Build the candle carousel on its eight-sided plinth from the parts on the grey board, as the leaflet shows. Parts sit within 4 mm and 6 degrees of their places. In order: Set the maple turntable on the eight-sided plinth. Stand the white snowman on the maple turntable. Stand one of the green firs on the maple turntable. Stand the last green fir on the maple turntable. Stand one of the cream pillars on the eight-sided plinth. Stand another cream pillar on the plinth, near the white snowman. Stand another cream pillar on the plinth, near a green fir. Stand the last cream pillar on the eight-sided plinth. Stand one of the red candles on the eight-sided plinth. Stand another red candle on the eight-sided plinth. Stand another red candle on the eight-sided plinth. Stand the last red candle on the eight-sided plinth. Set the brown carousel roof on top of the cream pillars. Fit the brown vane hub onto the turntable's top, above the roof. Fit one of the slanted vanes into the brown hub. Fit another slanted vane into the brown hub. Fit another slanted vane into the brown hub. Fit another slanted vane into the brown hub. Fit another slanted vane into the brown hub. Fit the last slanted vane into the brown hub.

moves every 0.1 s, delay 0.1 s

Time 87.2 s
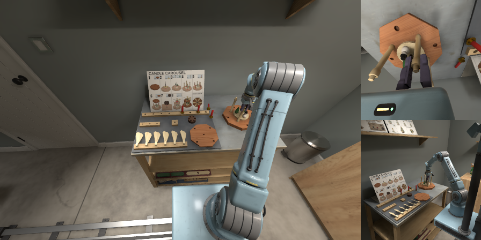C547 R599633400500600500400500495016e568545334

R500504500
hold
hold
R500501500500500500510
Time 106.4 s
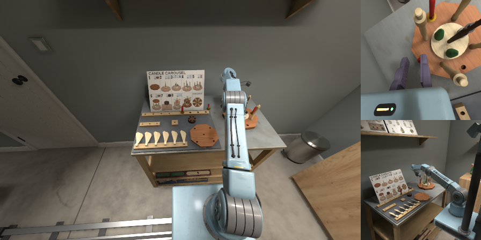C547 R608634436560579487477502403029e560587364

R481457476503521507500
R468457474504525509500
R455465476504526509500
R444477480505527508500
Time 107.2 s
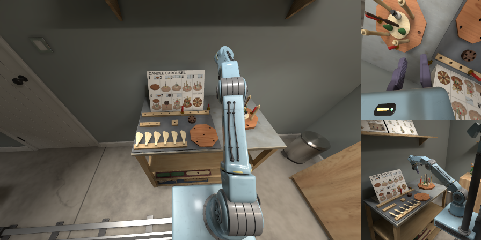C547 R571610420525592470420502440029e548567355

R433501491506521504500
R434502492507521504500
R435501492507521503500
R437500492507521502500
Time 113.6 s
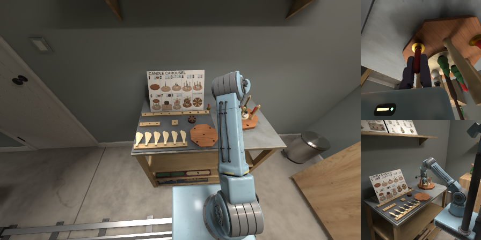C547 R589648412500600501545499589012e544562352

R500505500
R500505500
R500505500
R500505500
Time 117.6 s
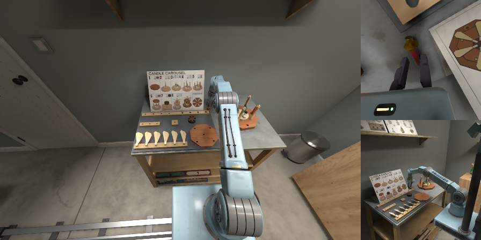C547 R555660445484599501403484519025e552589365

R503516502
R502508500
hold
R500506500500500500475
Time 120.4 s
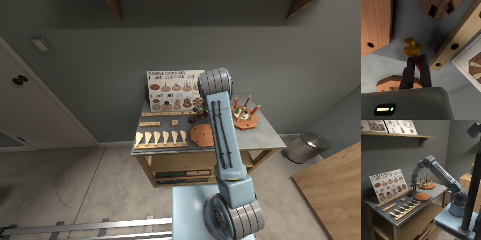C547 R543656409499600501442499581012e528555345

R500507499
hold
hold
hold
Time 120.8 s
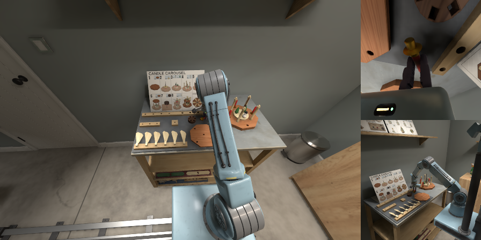C547 R543659409500600500446500584012e527558347

R499501500
R499503498
R499505497
R500505498
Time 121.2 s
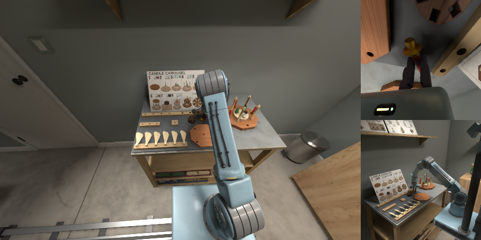C547 R543660408500600500446500584012e527558347

R500505500
R500504500
R500504500
R500503500
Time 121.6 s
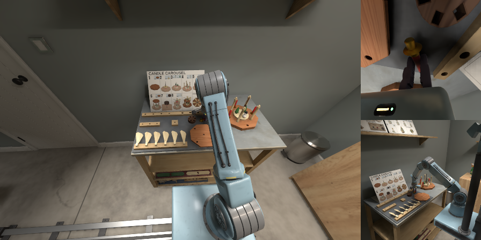C547 R543662408500600500445500584012e526558347

hold
R500500500
hold
hold
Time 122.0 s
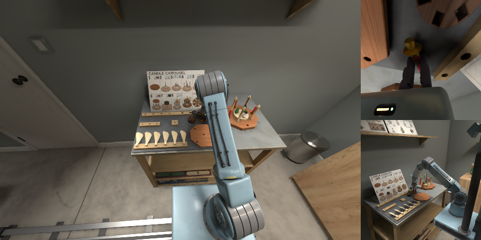C547 R543663408500600500446500584012e526559348

R500500500500500500510
hold
R499499501
R499497501
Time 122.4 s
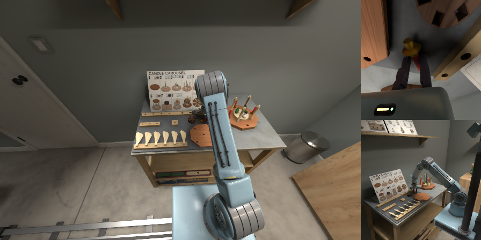C547 R543663408500600500446500584022e526559348

R500488501
R500478500
R500473500
R500475500499500501503
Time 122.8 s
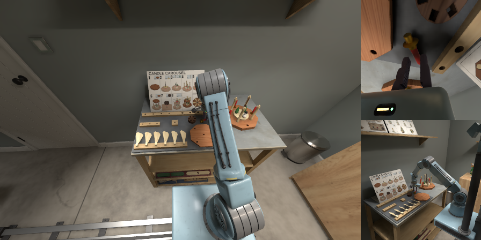C547 R543656408500600500446500584022e526556346

R500486501497500505503
R502497501493500510500
R503502502490500515500
R503503503489500517500
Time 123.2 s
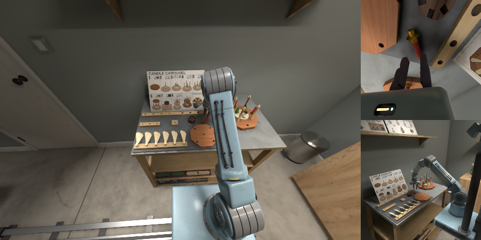C547 R543651408489599492445501584025e531555345

R503503502489501518500
R503502502489501518500
R503501503489500518500
R503502503489500518500
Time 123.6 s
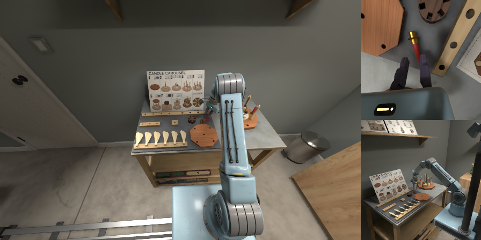C547 R545651409464590476446500584025e544562353

R503502502490500516500
R502500502492500514500
R501500502494500510500
R501501501496500506500
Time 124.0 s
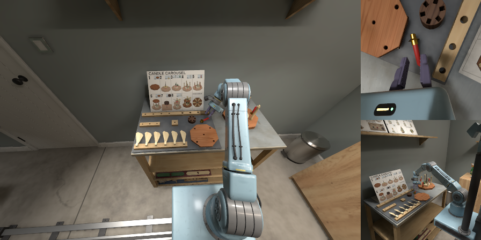C547 R546652411445576465446500584025e556574358

hold
hold
R501512497500499500500
R502523496499498499500
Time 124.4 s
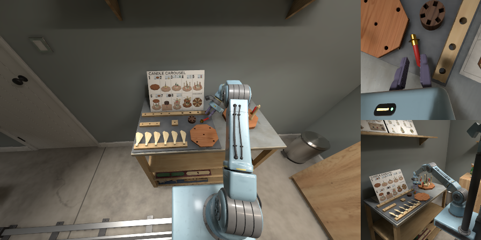C547 R546652411443573463445500584025e558577360

R501524497
R501517498
R501509498
hold
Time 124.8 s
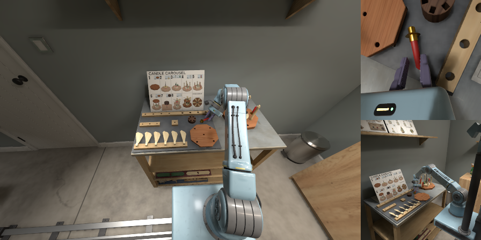C547 R547661409444573461444501583025e558581362

hold
R500499500500500500475
hold
R500500500
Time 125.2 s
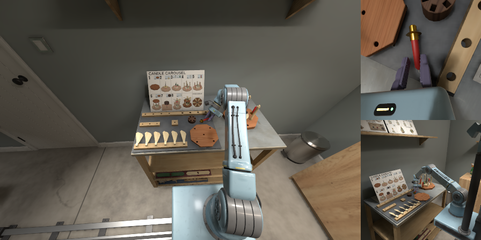C547 R547661409444573461444501583019e558581362

hold
hold
hold
hold
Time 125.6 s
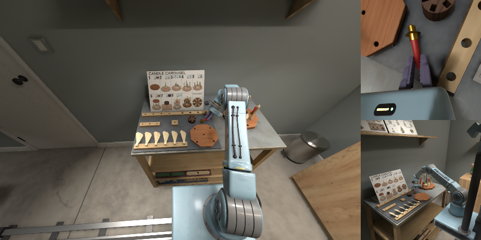C547 R547661409444573461444501583012e558581362

hold
R500491500
R500482500
R500477500
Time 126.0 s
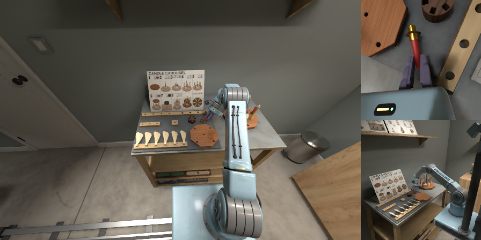C547 R547659409444573461444501583012e558581361

R501477500501499499500
R508469498504497494500
R516458496508496489500
R521449495511495485500
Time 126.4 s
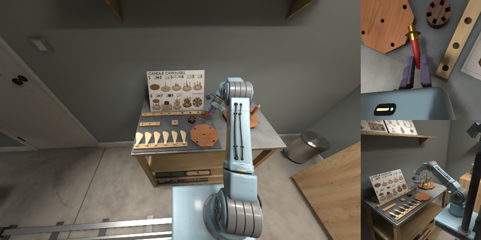C547 R549646408450578463442501581012e557572358

R523444495512494483500
R524441495514494483500
R526442494514494483500
R530448493514495483500
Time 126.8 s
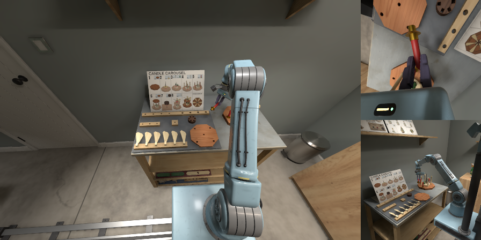C547 R559622406473594478436500576012e553552344

R535455492515496483500
R541464490515498484500
R547473488515499484500
R555483486515499483500
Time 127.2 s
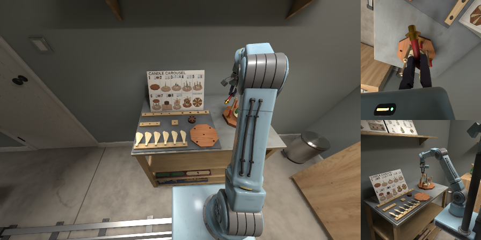C547 R576603402499600499432500573012e550538329

R558492484515500483500
R557502484516502483500
R551512486515503483500
R541522490514504484500
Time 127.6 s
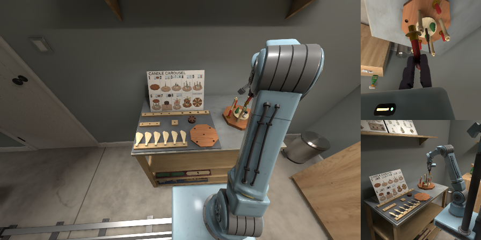C547 R601601396524594522433500574012e552530316

R532529493514504484500
R521536495513505484500
R512543498512505485500
R507546500511505486500
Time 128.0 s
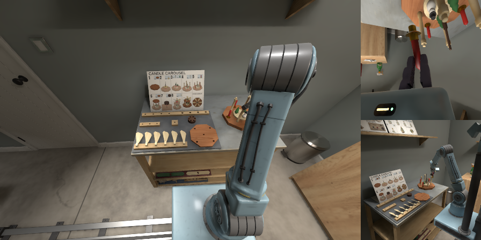C547 R613615393547580538438499578012e549530317

R503546501510505486500
R501544501510505486500e453548553
R501536501508505488500
R503526500506504491500
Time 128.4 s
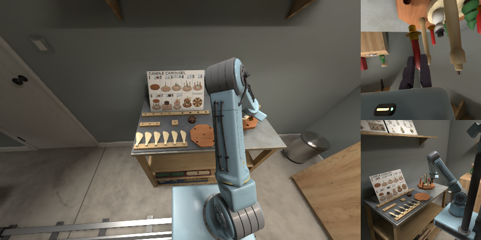C547 R615634393564563544444499583012e532545336

R500515500503502495500
hold
R500501499
hold
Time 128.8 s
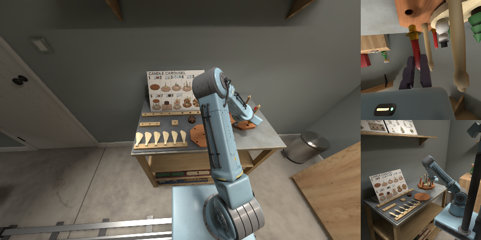C547 R616640393569557545446499584012e525556345

hold
hold
R500501500
R500503500
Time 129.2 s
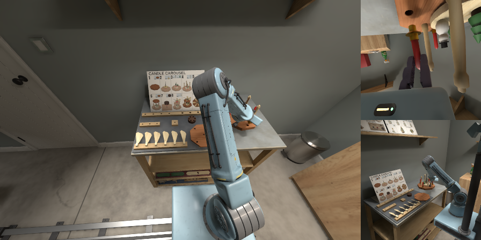C547 R615640393569557545446499584012e525556345

R500505500501500499500
R500506500
R499505500
R500505500
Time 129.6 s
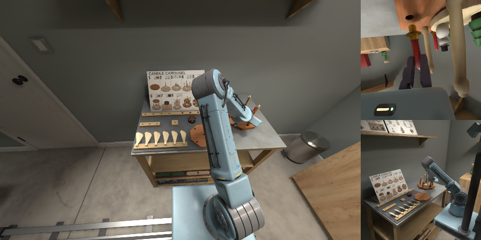C547 R615642393569556545446499584012e525558346

R500505500
R500505500
R500505500
R500505500
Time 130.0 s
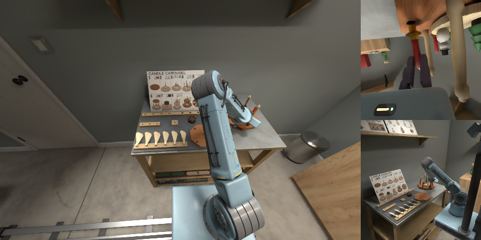C547 R615644393569556545446499584012e525559348

R500505500
R500505500
R500505501
R500505501
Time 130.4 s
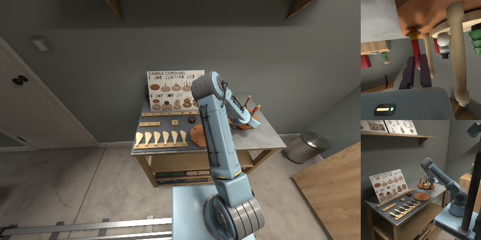C547 R615646393569556545446499584012e525561349

R500505500
R500505500
R500504500
hold
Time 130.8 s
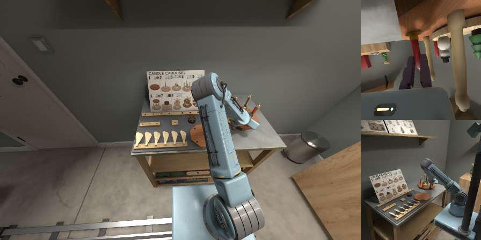C547 R615648393569556546446499584012e525562350

hold
R500502500500500500510
R500500500
R500499501
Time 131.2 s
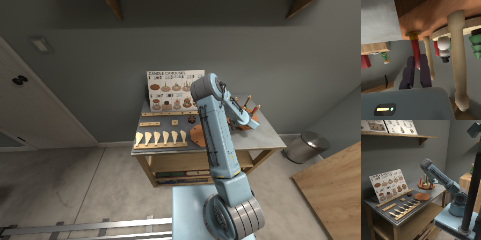C547 R615648393570555546446499584015e524563350

R500496501
R499487501
R499476500
R500471499
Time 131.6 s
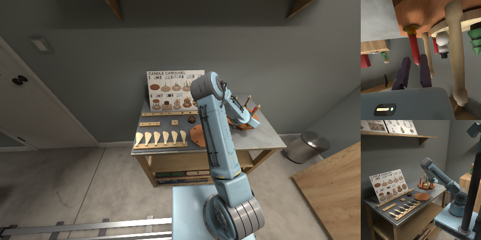C547 R615644393570555546446499584022e524561349

R501473499499501501528
R503485495496502506500
R506499490493503511500
R508505488491501514500
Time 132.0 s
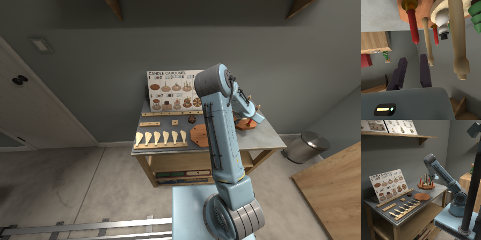C547 R616635392567561542447499585035e526551341

R507505488490498516500
R507503489491494514500
R505503492493490510500
R502503494494488509500
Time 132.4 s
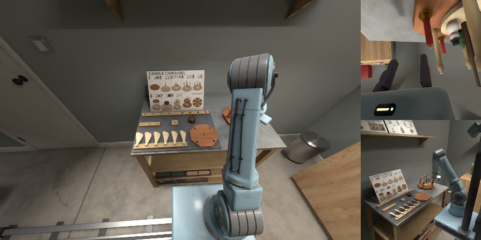C547 R619637387550579535443500582050e547540332

R502502494494487508500
R503501495494484507500e541493476
R502502496494483506500
R502502495493481506500
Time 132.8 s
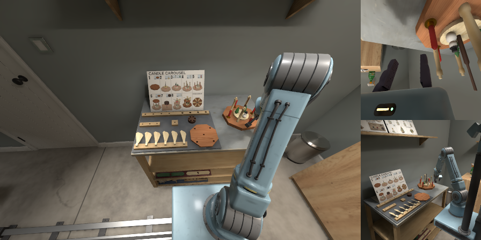C547 R620638385534587537427500568050e566535322

R501502494493477506500e537501479
R502502494493474505500
R501502494492471504500
R502502494492469503500
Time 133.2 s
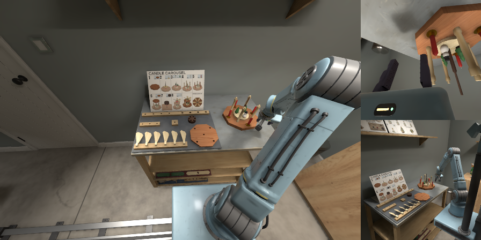C547 R621638382514592535407500537050e581536313

R502502494492468503500
R503502494492468501500
R503501493492467500500
R502501493492467499500
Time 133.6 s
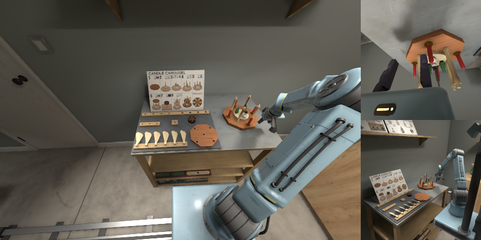C547 R622638379497597526401500489050e594539308

R503502494493466498500
R503501494494466497500
R504501494494466496500
R504501494494465496500
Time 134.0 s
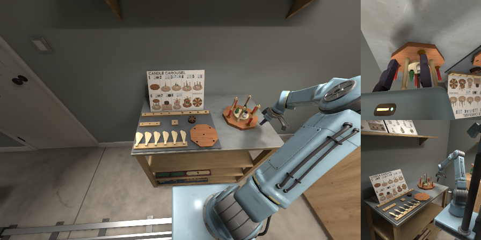C547 R623639376492599512419501441050e600543308

R504501495495465496500
R504500495496467495500
R504500496498471495500
R503501497498476496500
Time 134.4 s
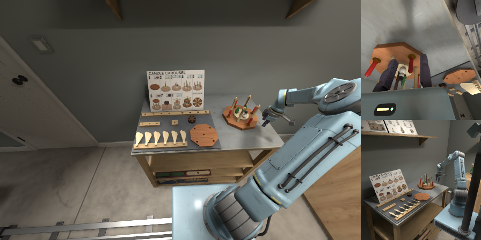C547 R625639374496600502459500409050e602545309

R502501497499484497500
R501500499500491498500
hold
R500500500
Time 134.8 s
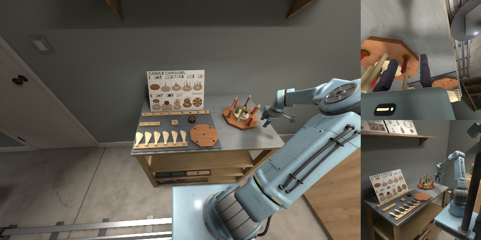C547 R626639373500600500480500402050e602545309

hold
hold
B499501500
B499507500
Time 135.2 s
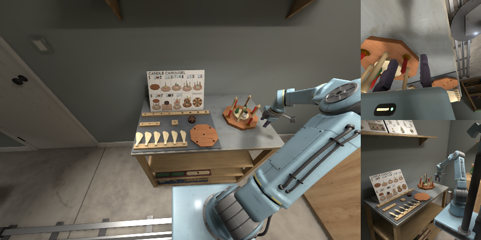C547 R626639373500600500479500402050e602545308

B501517500
B500528500
B499537499
B500545499
